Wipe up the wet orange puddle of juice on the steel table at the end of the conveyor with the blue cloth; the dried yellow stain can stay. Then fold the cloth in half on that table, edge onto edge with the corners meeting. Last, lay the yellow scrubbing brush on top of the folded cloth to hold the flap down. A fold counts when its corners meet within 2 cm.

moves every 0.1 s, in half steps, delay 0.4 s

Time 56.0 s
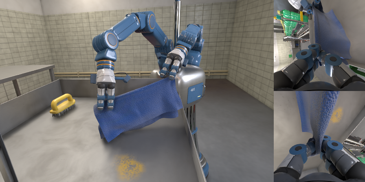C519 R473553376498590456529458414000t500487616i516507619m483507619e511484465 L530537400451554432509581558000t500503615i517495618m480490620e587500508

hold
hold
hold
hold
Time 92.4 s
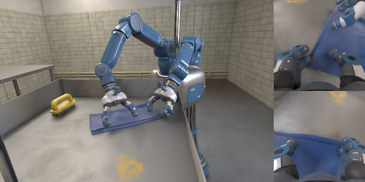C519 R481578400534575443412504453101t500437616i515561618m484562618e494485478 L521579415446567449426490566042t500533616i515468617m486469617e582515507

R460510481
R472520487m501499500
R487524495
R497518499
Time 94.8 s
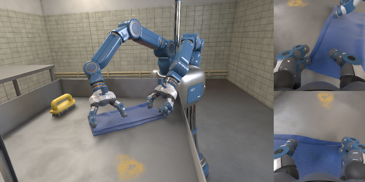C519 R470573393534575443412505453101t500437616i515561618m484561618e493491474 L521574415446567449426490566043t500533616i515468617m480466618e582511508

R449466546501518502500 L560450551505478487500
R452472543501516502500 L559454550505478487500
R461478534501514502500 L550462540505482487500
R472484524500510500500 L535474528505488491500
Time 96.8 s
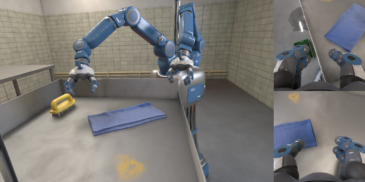C519 R436553421506576435400501492065t500456616i515542618m485544618e491474490 L551550435474576441409500540042t500533616i515468617m485468618e582467530

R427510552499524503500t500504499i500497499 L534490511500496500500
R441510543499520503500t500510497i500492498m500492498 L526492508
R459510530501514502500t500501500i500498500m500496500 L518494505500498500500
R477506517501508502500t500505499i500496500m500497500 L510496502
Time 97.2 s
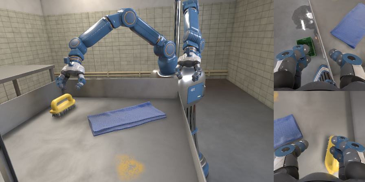C519 R419551434491577436401500513050t500464616i515536617m485537617e488475494 L561547439477577440406500535042t500533616i515468617m485468618e588461533

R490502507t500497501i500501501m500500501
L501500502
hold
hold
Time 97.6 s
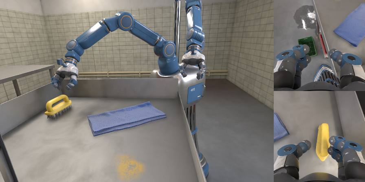C519 R408554441483576438403499525039t500470615i515531616m485532616e484479496 L566545441478577439406500534042t500533616i515468617m485468618e592458535

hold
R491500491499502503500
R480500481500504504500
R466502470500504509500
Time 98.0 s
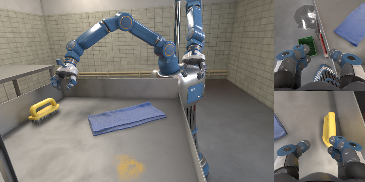C519 R407554442481576438404498527041t500468616i515531617m485532617e484479496 L567545441478577439406500534042t500533616i515468617m485468618e593458535

R455502461499504512500
R453504456497506512500
R455502457497506512500
R465502468498504510500 L500500500
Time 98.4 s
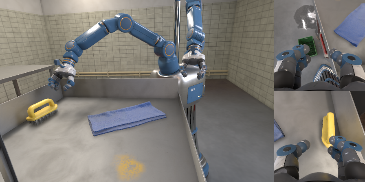C519 R403554439478576439404495528042t500467616i515531617m485532617e483481495 L567545441478577439406500534042t500533616i515468617m485468618e593458535

R475500481499502507500
R487500491500502504500
hold
hold
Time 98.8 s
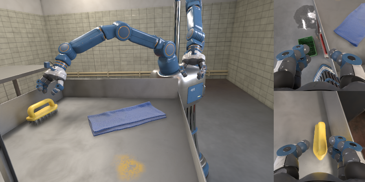C519 R394555430470573439406488532042t500467616i515531617m485532617e480491491 L566545441478577439406500534042t500533616i515468617m485468618e593458535

hold
R496514497501498502500
R494528492
R490538489502496504500
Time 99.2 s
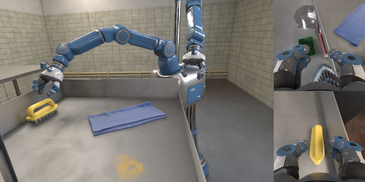C519 R391555428467572439407485533042t500467616i515531617m485532617e478496490 L566545441478577439406500534042t500533616i515468617m485468618e593458535

R490540487502496504500
R490534487501498502500
R491524486
R496512491
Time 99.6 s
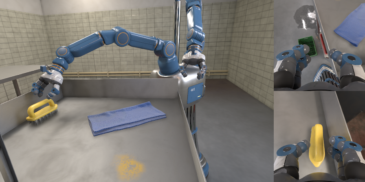C519 R391558428467572439407484532042t500467616i515531617m485532617e478499489 L567545441478577439406500534042t500533616i515468617m485468618e593458535

R499504498
hold
hold
hold
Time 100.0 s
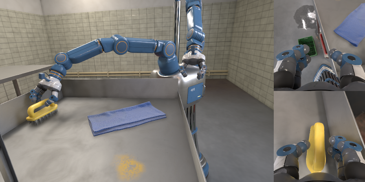C519 R388565425467572439406482530042t500467616i515531617m485532617e475510489 L566545441478577439406500534042t500533616i515468617m485468618e593458535

hold
R499500498t500504500i500495500m500495500
R498502496
R498506496t500504500i500495500m500495500
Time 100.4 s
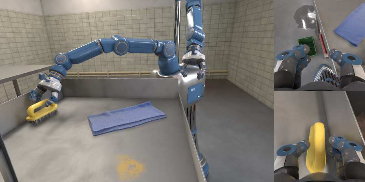C519 R388566424467572439406482530042t500467616i515531617m485532617e475511489 L566545441478577439406500534042t500533616i515468617m485468618e593458535

R498506496t500504500i500495500m500495500
R496502497t500504500i500495500m500495500
Rt500504500i500495500m500495500
R500502500t500504500i500495500m500495500
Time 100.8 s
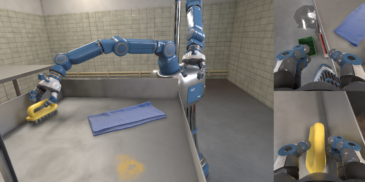C519 R388567424467572439406482530036t500470616i515528617m485529617e475512489 L566545441478577439406500534042t500533616i515468617m485468618e593458535

R499500498t500504500i500495500m500495500
Rt500504500i500494500m500495500
Rt500505500i500494500m500495500
Rt500501500i500499499m500499499
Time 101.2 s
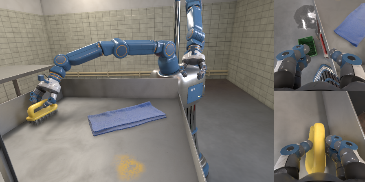C519 R388567423467572439406482530028t500474616i515524618m485524617e475515489 L566545441478577439406500534042t500533616i515468617m485468618e593458535

R500498500t500505497i500496497m500496497
R500496500t500510494i500492495m500491495
R500492500t500513492i500489494m500489494
R509480500
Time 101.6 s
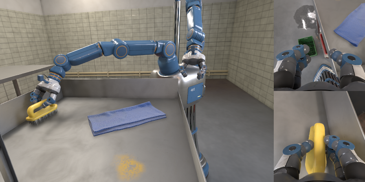C519 R388567423467572439406482530020t500477616i515519618m485520618e474515489 L566545441478577439406500534042t500533616i515468617m485468618e593458535

R518466500t500511495m501491496
R530446497i497489494
R539436497t500509496m502493497
R549438497i496488494m503493496
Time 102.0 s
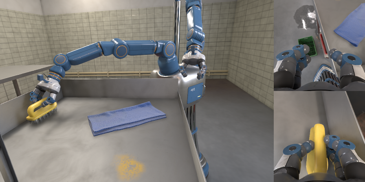C519 R388566423467572439406482530016t500479614i517519617m484518616e474515489 L566545441478577439406500534042t500533616i515468617m485468618e593458535

R562450495500504500500
R579468494500510500500
R596486492500512500500
R605498493502514499500
